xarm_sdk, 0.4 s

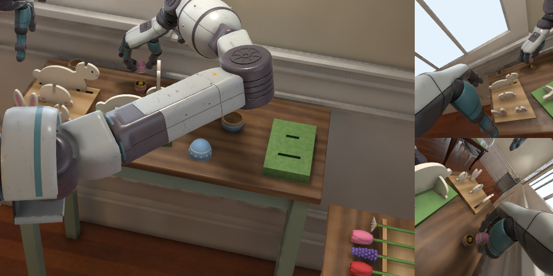R 764 -436 93, 23 -2 -97, 8 100 0, 26, tips 22 35 153, 34 81 154, 9 82 154. L 595 -129 284, 0 0 -100, -100 7 0, 119, tips 22 14 152, 30 -130 154, 6 -130 154. Base. Camera -880 -335 1170, 76 -15 -64, -14 -99 7
right.set_servo_cartesian([764.0, -435.7, 92.7, 179.9, 13.4, 175.4])
right.set_gripper_position(186)
right.move_thumb(21.5, 34.7, 152.8)
right.move_index(33.8, 80.8, 154.2)
right.move_middle(8.7, 81.5, 154.1)
left.set_servo_cartesian([595.1, -128.8, 283.6, 180.0, 0.0, -94.2])
left.set_gripper_position(850)
left.move_thumb(21.5, 13.5, 151.9)
left.move_index(29.9, -129.7, 153.6)
left.move_middle(5.8, -130.2, 154.5)
base.move(0.0, 0.0, 0.0)

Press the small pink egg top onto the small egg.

right.set_servo_cartesian([754.3, -434.8, 73.9, 179.9, 13.4, 175.4])
right.set_gripper_position(80)
right.move_thumb(21.6, 40.0, 151.6)
right.move_index(32.9, 77.7, 154.0)
right.move_middle(9.1, 78.5, 153.1)
left.set_servo_cartesian([595.5, -128.6, 283.4, 179.9, 0.0, -94.2])
base.move(-0.1, 0.0, 0.0)
